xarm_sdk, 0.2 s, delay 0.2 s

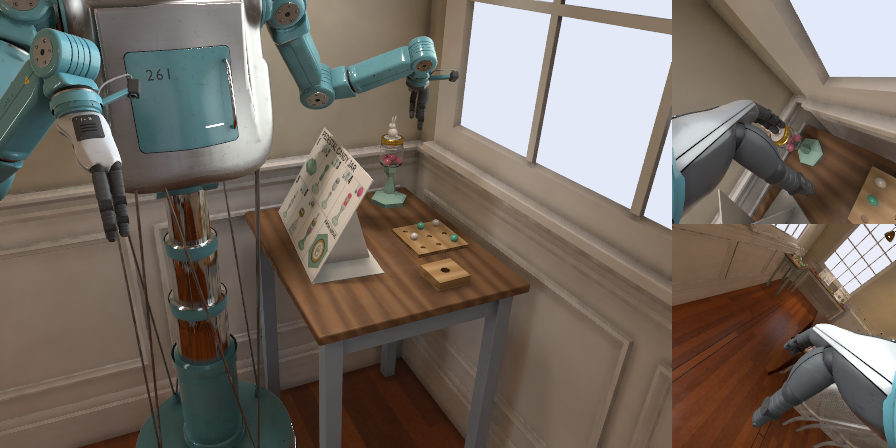R 433 -188 1212, 0 0 -100, 100 0 0, 96, tips 15 -12 123, 21 106 124, 4 106 125. L -41 672 1106, 0 0 -100, 88 -48 0, 90, tips 16 6 124, 21 -99 125, 4 -100 125. Base. Camera 1203 -237 1559, -79 41 -46, 46 89 1
right.set_servo_cartesian([433.2, -188.4, 1212.3, -180.0, 0.0, 90.0])
right.set_gripper_position(850)
right.move_thumb(15.0, -12.0, 123.1)
right.move_index(21.2, 105.6, 124.3)
right.move_middle(4.0, 106.3, 125.3)
left.set_servo_cartesian([-41.3, 672.2, 1106.2, -179.8, -0.1, 61.4])
left.set_gripper_position(800)
left.move_thumb(15.6, 5.7, 124.3)
left.move_index(20.9, -99.4, 125.2)
left.move_middle(4.0, -99.9, 125.0)
base.move(0.0, 0.0, 0.0)

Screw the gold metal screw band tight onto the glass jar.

right.set_servo_cartesian([432.8, -188.6, 1212.3, -180.0, 0.0, 90.0])
left.set_servo_cartesian([-35.2, 672.1, 1105.7, -180.1, -0.1, 61.3])
left.move_thumb(15.9, 5.9, 124.3)
left.move_index(21.2, -100.2, 125.2)
